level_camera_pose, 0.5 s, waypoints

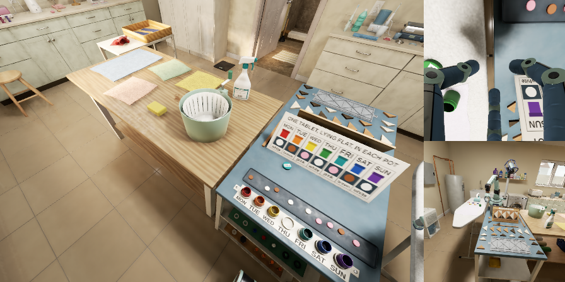R 615 503 100, -1 100 0, -35 0 94, 46, tips 0 -31 146, 27 15 146, -27 16 146. Base. Camera 665, 0 77 64, 100 0 0
R654626275499600500465500594046t500500500i500500500m500500500 B500500500

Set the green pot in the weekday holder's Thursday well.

R685622277499600500465500594046
